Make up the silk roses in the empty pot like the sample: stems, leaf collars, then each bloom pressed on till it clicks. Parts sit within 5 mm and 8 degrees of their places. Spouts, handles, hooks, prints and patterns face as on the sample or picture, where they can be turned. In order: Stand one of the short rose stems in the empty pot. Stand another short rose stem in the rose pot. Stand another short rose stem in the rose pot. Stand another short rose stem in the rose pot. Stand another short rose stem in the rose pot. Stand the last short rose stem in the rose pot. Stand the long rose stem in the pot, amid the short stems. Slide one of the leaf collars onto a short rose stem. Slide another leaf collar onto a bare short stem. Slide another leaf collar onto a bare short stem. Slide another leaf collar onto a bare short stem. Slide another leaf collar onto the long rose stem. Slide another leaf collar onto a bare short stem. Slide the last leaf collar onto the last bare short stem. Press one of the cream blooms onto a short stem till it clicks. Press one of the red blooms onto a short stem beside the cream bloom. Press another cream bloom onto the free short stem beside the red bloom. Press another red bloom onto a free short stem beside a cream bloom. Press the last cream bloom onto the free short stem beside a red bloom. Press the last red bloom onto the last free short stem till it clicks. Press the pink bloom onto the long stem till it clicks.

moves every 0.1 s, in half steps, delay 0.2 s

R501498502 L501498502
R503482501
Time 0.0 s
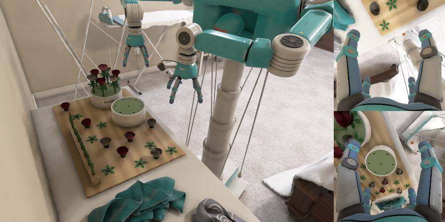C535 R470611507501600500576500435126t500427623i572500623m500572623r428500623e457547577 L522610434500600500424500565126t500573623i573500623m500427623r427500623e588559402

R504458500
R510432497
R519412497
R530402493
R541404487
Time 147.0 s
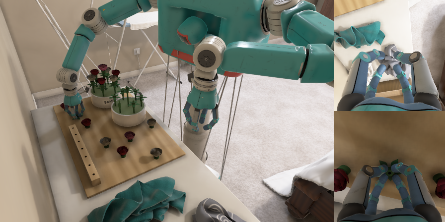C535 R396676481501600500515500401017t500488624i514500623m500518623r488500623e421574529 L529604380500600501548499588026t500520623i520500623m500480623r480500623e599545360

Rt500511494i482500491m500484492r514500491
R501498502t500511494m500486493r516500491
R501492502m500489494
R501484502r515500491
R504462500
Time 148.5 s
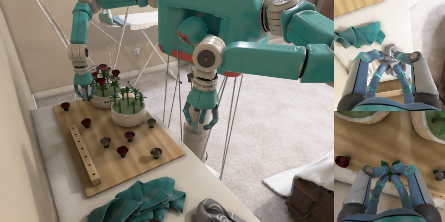C535 R419644477501600500518500402010t500489622i513500623m500513621r490500622e415551538 L529604380500600501548499588026t500520623i520500623m500480623r480500623e599545360

R596476480
R592484482501498497500
R588490482501498497500i483499491m499489494r514499492e503518455
R569496485500498500500i483499491m499489494r514499492e503516460
R547502490i483499491m499489494r514499492e503512469
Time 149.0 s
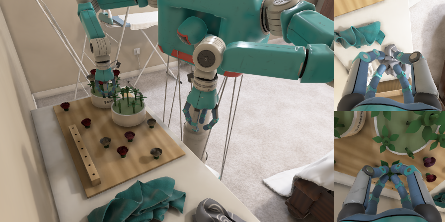C535 R445637471501600500521500402010t500489622i513500623m500513622r490500622e415554530 L529604380500600501548499588026t500520623i520500623m500480623r480500623e599545360

R526502497i483499491m499489494r514499492e503510485
Ri483499491m498489494r514499492
Ri483499491m498489494r514499492
Ri483499491m498489494r514499492
Ri483499490m498489494r514499492
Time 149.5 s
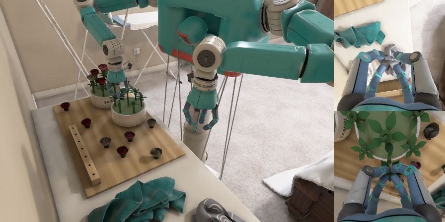C535 R454637469501600500522500402010t500489622i513500623m500513621r490500622e416556525 L529604380500600501548499588026t500520623i520500623m500480623r480500623e599545360

Ri483499490m498489494r514499492
R500502500501500497500i483499490m498489494r514499492
R498510501503500496500i483499490m498489494r514499492
R499514503503500496500i483499490m498489494r514499492
R499514503i483499490m498489494r514499492
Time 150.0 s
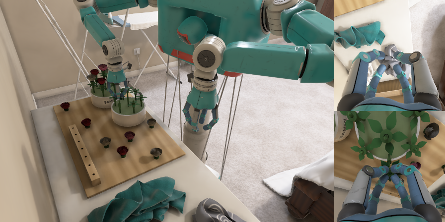C535 R453638469502600501522500402010t500489622i513500623m500513621r490500622e416557525 L529604380500600501548499588026t500520623i520500623m500480623r480500623e599545360

R501514502t499509495i483499490m498489494r514499492
R501514502t499509495i483499490m498489494r514499492
R501510502t499509495i483499490m498489494r514499492
Rt499509495i483499490m497489494r514499492
Rt499509495i483499490m497489494r514499492
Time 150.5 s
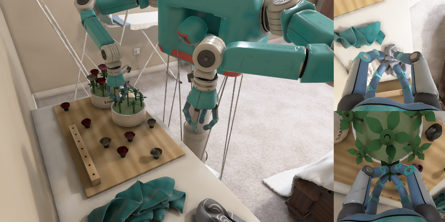C535 R453642470503600502522501402010t500489622i513500623m500513621r490500622e416559525 L529604380500600501548499588026t500520623i520500623m500480623r480500623e599545360

Rt499509495i483499491m497489494r514498492
Rt499509495i483498491m497489494r514498492
R503502501t499509495i483498490m497489494r514498492
R503510501t499509495i483498490m497489494r514498492
R503514501t499509495i483498490m497489494r514498492
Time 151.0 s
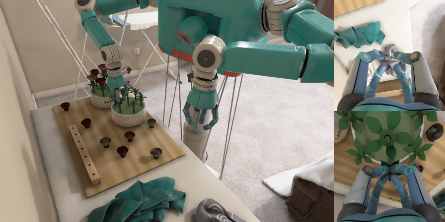C535 R453643470503600502522501402010t500489622i513500623m500513621r490500622e416559525 L529604380500600501548499588026t500520623i520500623m500480623r480500623e599545360

R501512502t499509495i483498490m497489494r514498492
R501508502t500505498i491499496m498494498r507499497
Rt500500501i499500500m500499500r501500500
Rt500499500i502500500m500501500r499500500
Rt500497500i503500500m500503500r497500500
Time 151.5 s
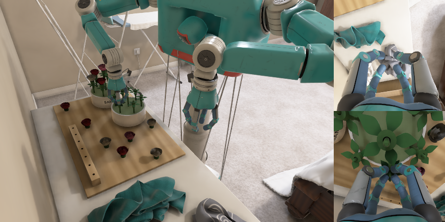C535 R453646470503600502522501402011t500489623i513500623m500513622r489500623e417561525 L529604380500600501548499588026t500520623i520500623m500480623r480500623e599545360

Rt500496499i503500499m500504499r496500499
Rt500494500i505500500m500506500r492500500
Rt500493500i505500500m500505501r492500501
Rt500496500m500503501r494500501
Rt500498500m500501501r495500501
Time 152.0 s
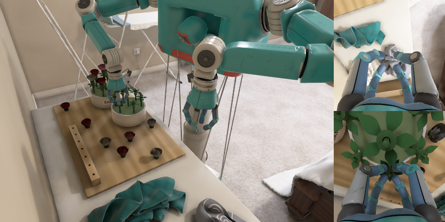C535 R453646470503600502522501402022t500483623i517500623m500518622r484500622e417561525 L529604380500600501548499588026t500520623i520500623m500480623r480500623e599545360

Ri502500501
R500494500r497500501
R500488500
R503472501r499500500
R504450503500498500500i499500500r501500500
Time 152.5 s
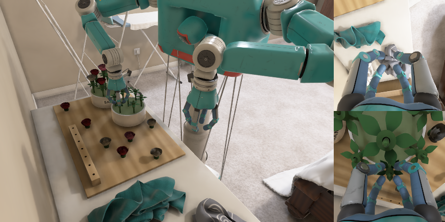C535 R453646470503600502522501402027t500480623i521500623m500520623r479500623e417561525 L529604380500600501548499588026t500520623i520500623m500480623r480500623e599545360

R512430501t500491501i508500500m500509501r493500500
R524414498500498500500t500483501i516500500m500517501r485500500
R543418495498498501500t500485500m500516500
R564442493499496503500
R581478490e510510435
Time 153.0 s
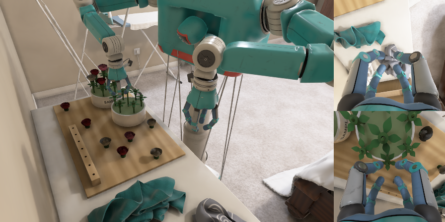C535 R457629469503600501523500403048t500469624i530500624m500530624r470500623e415552524 L529604380500600501548499588026t500520623i520500623m500480623r480500623e599545360

R587516489500496500500
R583546489500496500500
R575564491498496501500
R562576494
R554584496498498501500
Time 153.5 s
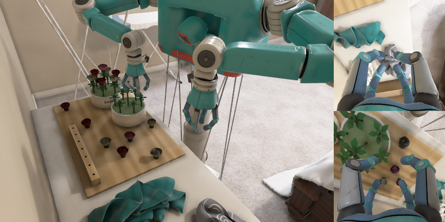C535 R478631467502600501527501404060t500464623i537500624m500537623r464500623e421563507 L529604380500600501548499588026t500520623i520500623m500480623r480500623e599545360

R544588497498496501500
R530586497
R518574499500498500500
R507556501
R503534501
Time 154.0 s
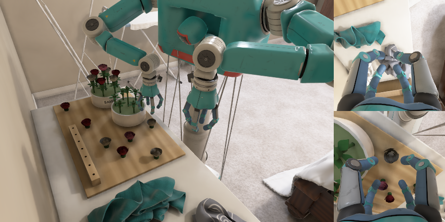C535 R490654465501600500529500404060t500464623i537500624m500537623r464500623e431580502 L529604380500600501548499588026t500520623i520500623m500480623r480500623e599545360

R501512502
hold
hold
R500510500
R500524500499500503500e509508495
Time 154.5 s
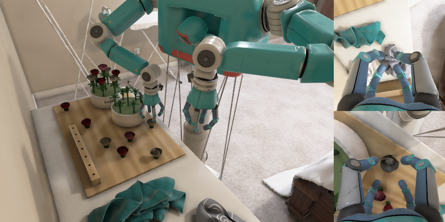C535 R491661465501600500530500404060t500464623i537500624m500537623r464500623e433583503 L529604380500600501548499588026t500520623i520500623m500480623r480500623e599545360

R501530502
R501530502
R501524502
R501514502
hold
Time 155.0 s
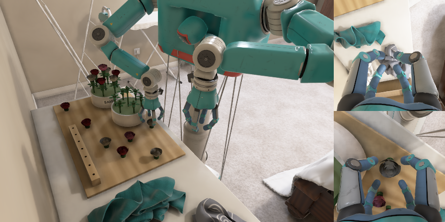C535 R491668465500600500530500404060t500464623i537500624m500537623r464500623e435586503 L529604380500600501548499588026t500520623i520500623m500480623r480500623e599545360

R503500501
Rt500504500i495500499m500496500r504500500
Rt500505500i494500499m500495500r505500500
Rt500505500r505500500
Rt500505500i495500500m500495500r505500500
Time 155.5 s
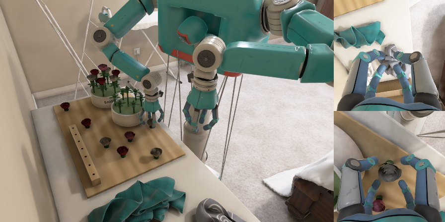C535 R491670465500600500530500404057t500465623i535500623m500536623r465500623e436587503 L529604380500600501548499588026t500520623i520500623m500480623r480500623e599545360

Rt500505500i496500500m500495500r505500500
Rt500505500i496500500m500495500r505500500
Rt500505500i496500500m500495500r505500500
Rt500502500i496500500m500495500r505500500
Rt500504498i494500498m500494498r507500498
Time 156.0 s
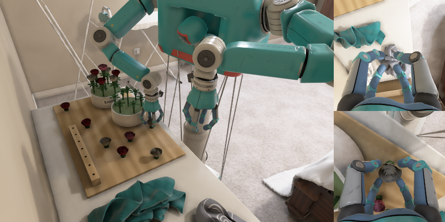C535 R491670465500600500530500404043t500473623i529500623m500529623r472500623e436587503 L529604380500600501548499588026t500520623i520500623m500480623r480500623e599545360

Rt500514494i481500492m500480492r520500491
Rt500522489i469500484m500469483r531500483
Rt500524488i467500481m500466481r533500480
R501496502m500468481
R501492502
R500484500
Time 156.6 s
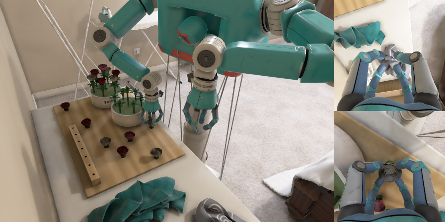C535 R491669465500600500530500404037t500476622i526500622m500526622r475500622e436587503 L529604380500600501548499588026t500520623i520500623m500480623r480500623e599545360

R500464500500504500500
R498442501500508500500
R493422504500514500500
R487408505500520500500
R479402507500524500500e466450509
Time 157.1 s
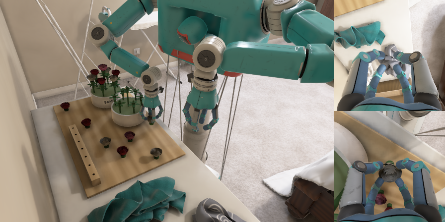C535 R490660465500600500526500403037t500476622i526500622m500526622r476500622e432582503 L529604380500600501548499588026t500520623i520500623m500480623r480500623e599545360

R473404508500526500500e465448515
R462410509500526500500e463444524
R454416511502526499500
R446430513500522500500
R444450514500516500500
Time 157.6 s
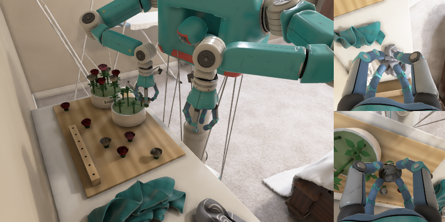C535 R482635467500600500502500400037t500476622i526500622m500526622r476500622e422567509 L529604380500600501548499588026t500520623i520500623m500480623r480500623e599545360

R455482513500512500500
R468506508500508500500
R484510504
R495502503
hold
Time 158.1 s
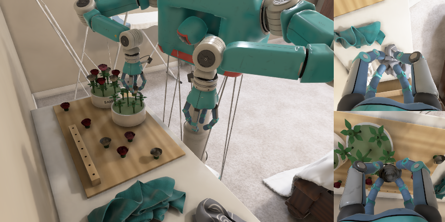C535 R470628470500600500489500401037t500476622i526500622m500526622r476500622e418561519 L529604380500600501548499588026t500520623i520500623m500480623r480500623e599545360

hold
R501514502
R501530502
R502528504501500497500
R502518504
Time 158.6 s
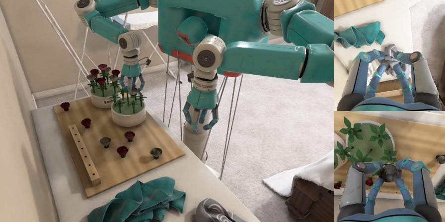C535 R470632470500600500490500401037t500476622i526500622m500526622r476500622e418563519 L529604380500600501548499588026t500520623i520500623m500480623r480500623e599545360

R499514503
R501512502
R501506502
hold
R500498500
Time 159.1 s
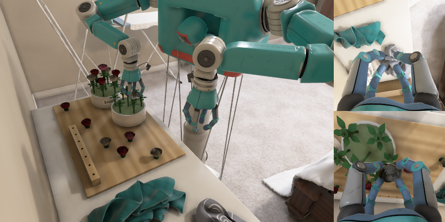C535 R470636470502600500490501401037t500476622i526500622m500526622r476500622e419565520 L529604380500600501548499588026t500520623i520500623m500480623r480500623e599545360

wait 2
R503504501
R503510501
R501514502
R501520502
R500526504
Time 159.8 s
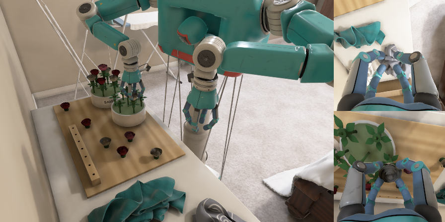C535 R470637470501600500490500401037t500476622i526500622m500526622r476500622e419566520 L529604380500600501548499588026t500520623i520500623m500480623r480500623e599545360

R500528504
hold
R498524505
R498512505
R498498505
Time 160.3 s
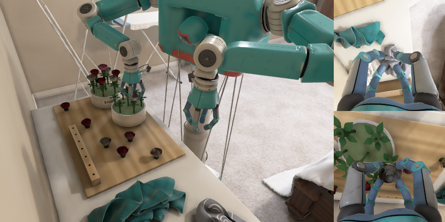C535 R470638470501600500490500401037t500476622i526500622m500526622r475500622e419566520 L529604380500600501548500588026t500520623i520500623m500480623r480500623e599545360

R500488504
R501480502
R503484501
R503492501
hold
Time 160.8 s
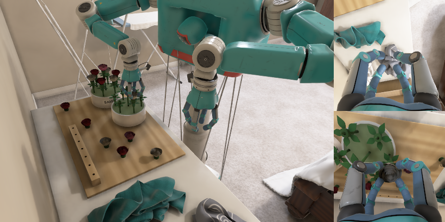C535 R470635470501600500490501401037t500476622i525500622m500526622r476500622e419565520 L529604380500600501548499588026t500520623i520500623m500480623r480500623e599545360

hold
R501506502
R501514502499500503500t500517492i475500488m500475488r525500488
R499510503t500506498i491500497m500491497r509500497
Rt500499500i501500500m500501500r499500500
Rt500498500i502500500m500502500r498500500
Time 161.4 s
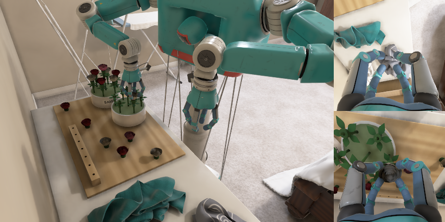C535 R470637470500600500490500401037t500476622i526500622m500526622r475500622e419566520 L529604380500600501548499588026t500520623i520500623m500480623r480500623e599545360

Rt500497500i503500500m500503500r498500500
Rt500496500i503500500m500503500r497500500
Rt500495500i505500500m500505500r494500500
Rt500495500
Rt500497501r496500501
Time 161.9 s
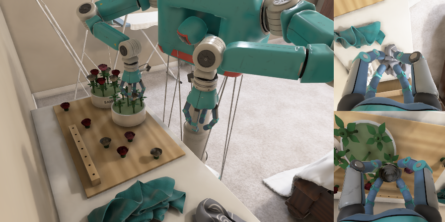C535 R470637470500600500490500401047t500470622i530500622m500531622r471500622e419566520 L529604380500600501548499588026t500520623i520500623m500480623r480500623e599545360

R503498501t500498501i502500501m500501501
hold
R501490502
R498478501
R488462504
R475452509t500497500i503500500m500503500r497500500
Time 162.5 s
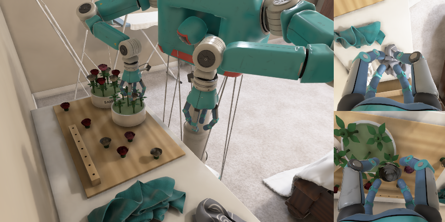C535 R469635470500600500490500401054t500466623i534500623m500533623r467500623e419565520 L529604380500600501548499588026t500520623i520500623m500480623r480500623e599545360

R446458518
R419468523m500503500
R406484528e489444572
R406496528500498500500
R403504527
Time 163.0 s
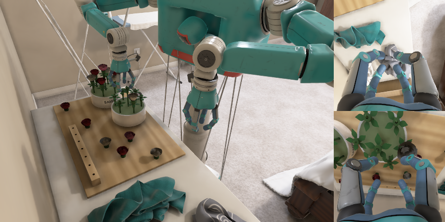C535 R453627475501600500490500401059t500464623i537500623m500536623r464500623e415552533 L528604380500600501548499588026t500520623i520500623m500480623r480500623e599545360

R405512526
R404516529
R406520528500498500500
R408522527
R410526526
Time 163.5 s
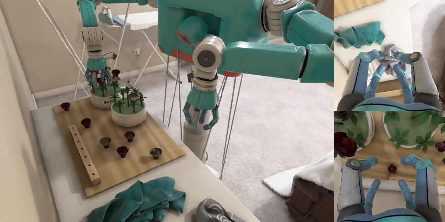C535 R426631482501600500491500400060t500464623i537500623m500536623r464500623e416546547 L529604380500600501548499588026t500520623i520500623m500480623r480500623e599545360

R407530525
R410534526
R413536524500498500500
R414540526
R418544524
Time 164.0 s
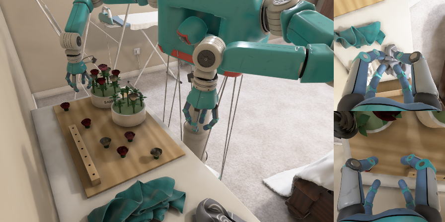C535 R401640489501600500491500400060t500464623i537500623m500536623r464500623e416549549 L529604380500600501548499588026t500520623i520500623m500480623r480500623e599545360

R421550522
R429556520e502542465
R442558518
R461550512
R481538508
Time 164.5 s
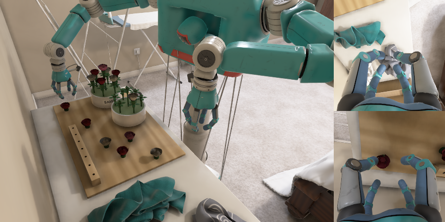C535 R381655494502600500492500400060t500464623i537500623m500536623r464500623e417560541 L529604380500600501548499588026t500520623i520500623m500480623r480500623e599545360

R494520506
hold
hold
hold
R503512501501498502500
R503526501
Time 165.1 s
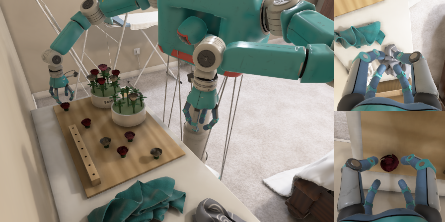C535 R378661495501600500492500400060t500464623i537500623m500536623r464500623e418565539 L529604380500600501548499588026t500520623i520500623m500480623r480500623e599545360

R503532501
R501532502
R501524502
R501514502
R503506501
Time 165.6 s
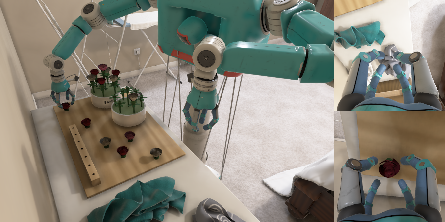C535 R378668495501600501493501400060t500464623i537500623m500536623r464500623e420571535 L529604380500600501548499588026t500520623i520500623m500480623r480500623e599545360

hold
hold
Rt500504500i495500500m500495500r505500500
Rt500505500
Rt500505500i495500500m500494500r505500500
Rt500505500i494500500m500494500r505500500
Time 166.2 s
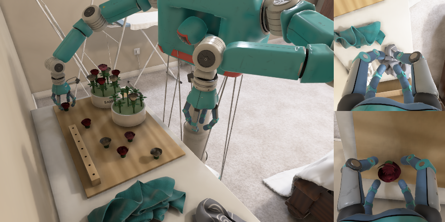C535 R378670495500600501493501400056t500465623i535500623m500535623r466500623e420572535 L529604380500600501548499588026t500520623i520500623m500480623r480500623e599545360

Rt500505500i494500500m500494500r505500500
Rt500505500i494500500m500494500r506500500
Rt500505500i494500500m500494500r506500500
Rt500501499i499500499m500498499r501500499
Rt500510496i486500494m500485494r514500494
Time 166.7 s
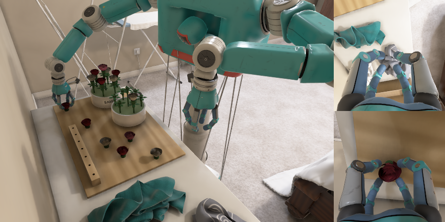C535 R378670495500600501493501400042t500472624i528500624m500528624r472500624e420572535 L529604380500600501548499588026t500520623i520500623m500480623r480500623e599545360

Rt500519491i473500486m500473486r527500486
Rt500525487i466500480m500465479r535500480
R500492500r533500481
R502482499500498500500
R508460498500494500500i468500482m500468481
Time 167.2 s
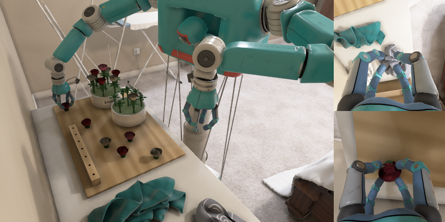C535 R378670495500600501493501400037t500475622i525500622m500524622r475500622e420572535 L529604380500600501548499588026t500520623i520500623m500480623r480500623e599545360

R519438497500492500500
R539424488500486500500e484434538
R562420480500482500500
R575426475500480500500
R583434473500478500500
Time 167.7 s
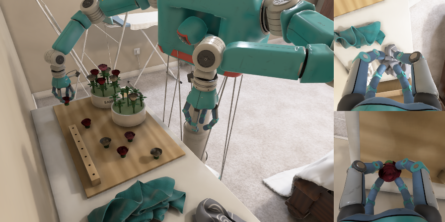C535 R384656493500600501501501400036t500475622i524500622m500524622r475500622e417558543 L529604380500600501548499588026t500520623i520500623m500480623r480500623e599545360

R589442470499476498500
R592446468499474498500
R594452467499474498500
R595458469500474500500
R597462468500474500500e495486478
